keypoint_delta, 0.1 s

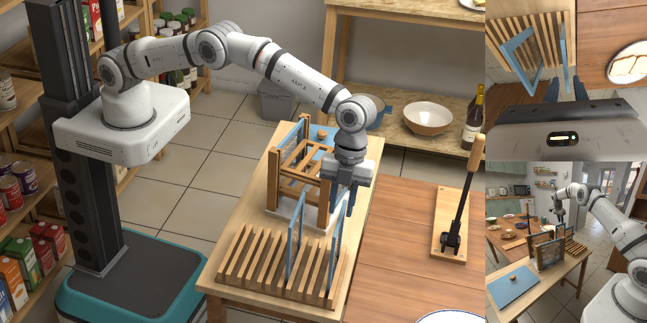R 220 888 1039, -8 97 -24, 95 0 -31, 28. Camera 1122, 0 59 81, 100 0 0

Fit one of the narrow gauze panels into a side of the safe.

R500501498500500499500500499
